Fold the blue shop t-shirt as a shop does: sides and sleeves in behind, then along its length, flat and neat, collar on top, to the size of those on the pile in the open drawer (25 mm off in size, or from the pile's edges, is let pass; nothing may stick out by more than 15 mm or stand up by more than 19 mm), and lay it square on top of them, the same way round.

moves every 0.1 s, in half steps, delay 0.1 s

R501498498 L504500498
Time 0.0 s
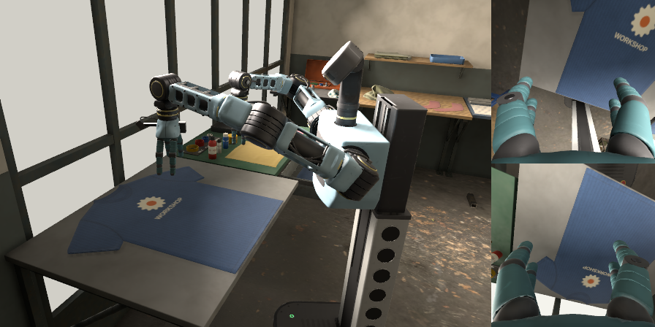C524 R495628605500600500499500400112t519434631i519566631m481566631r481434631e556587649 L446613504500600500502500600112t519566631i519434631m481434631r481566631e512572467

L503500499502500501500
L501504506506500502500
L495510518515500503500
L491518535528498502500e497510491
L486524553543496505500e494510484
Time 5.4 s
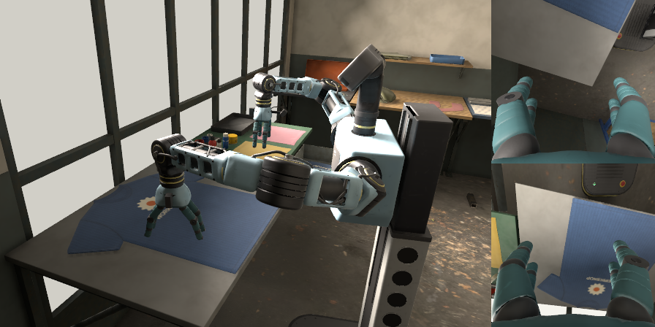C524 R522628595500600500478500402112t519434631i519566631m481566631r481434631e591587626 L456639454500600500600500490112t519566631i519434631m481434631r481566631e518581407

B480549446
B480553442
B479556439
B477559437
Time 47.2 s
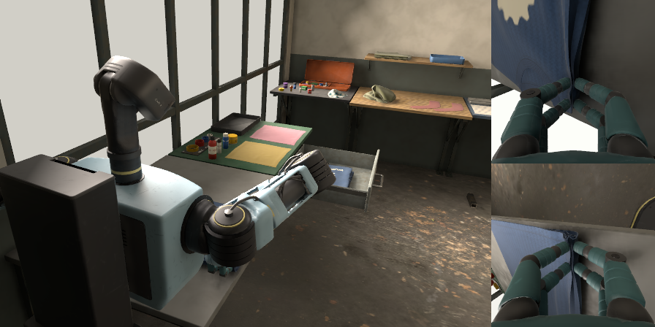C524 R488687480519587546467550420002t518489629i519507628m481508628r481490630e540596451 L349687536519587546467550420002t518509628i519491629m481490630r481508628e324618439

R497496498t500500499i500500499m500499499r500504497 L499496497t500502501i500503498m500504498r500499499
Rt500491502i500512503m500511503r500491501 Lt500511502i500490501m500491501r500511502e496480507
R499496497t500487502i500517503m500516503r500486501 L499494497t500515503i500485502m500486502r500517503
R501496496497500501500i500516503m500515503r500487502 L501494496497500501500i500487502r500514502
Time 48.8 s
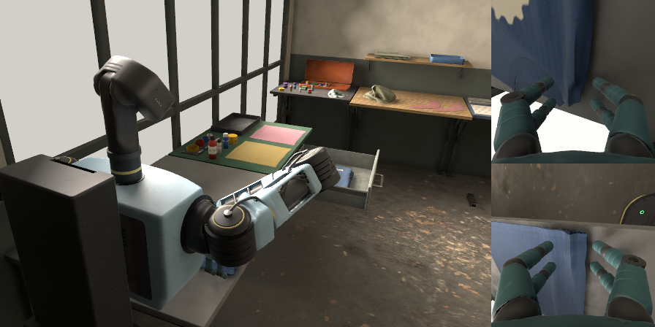C524 R487684478514592536465538414055t518464631i519536631m481535631r481464631e542592449 L348684535514592535465538414055t518536631i519465631m481465632r481535631e322612444

R499470494487500505500 L499468494487500505500
R499462497484500506500 L501462498484500506500
R503454502482500509500 L503454502483500508500
R504448508479500510500 L504448508480500508500
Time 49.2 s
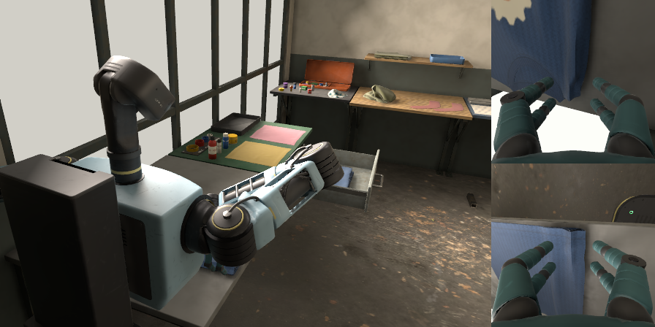C524 R487679478512595528464530412055t518464631i519536631m481535631r481464631e544588445 L348679534511595528464530412055t518536631i519465631m481465632r481536631e322610447

R505446513477500509500 L505444513477500509500
R508446517477500509500 L508444517476500510500
R508452520479500510500 L512450522477500509500
R509458523482500509500 L513460523480500508500
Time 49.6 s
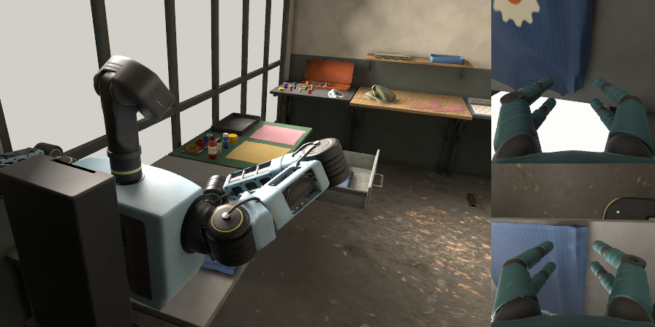C524 R488671480507598516463517409055t518464631i519536631m481535631r481464631e546585441 L349671537507599516463517409055t518536631i519464631m481465632r481536631e321608456

R508472517 L510472517
R506484509492500504500 L506484509
hold
R501498498
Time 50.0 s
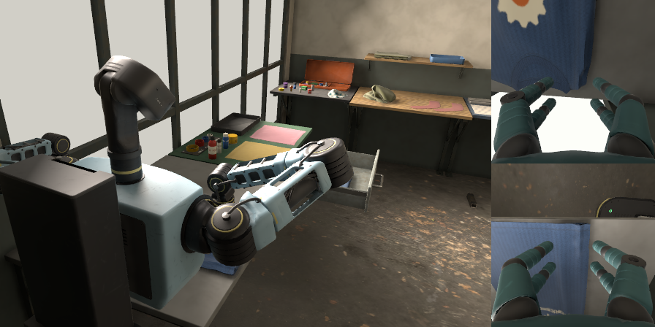C524 R488668483504599510463511408055t518464631i519536631m481535631r481464631e547584440 L350668539505599510463511408055t518536631i519464631m481465632r481536631e322607462

hold
hold
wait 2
R498506489 L498504489499500502500
R496512481498500499500 L492510480
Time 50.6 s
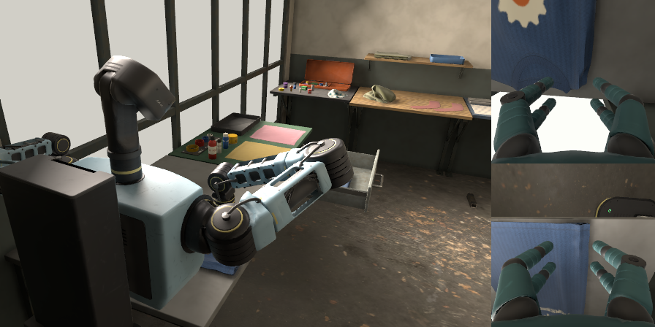C524 R488668483504599510463511408055t518464631i519536631m481535631r481464631e547584440 L350668539504599510463511408055t518536631i519464631m481465632r481536631e322607462

R492520473497500501500 L487518472496500502500e500506483
R490524469e496504507 L484524470
R490528469496500502500e494504508 L485528468494500501500
R491532470494500501500e495510511 L487532469494500501500
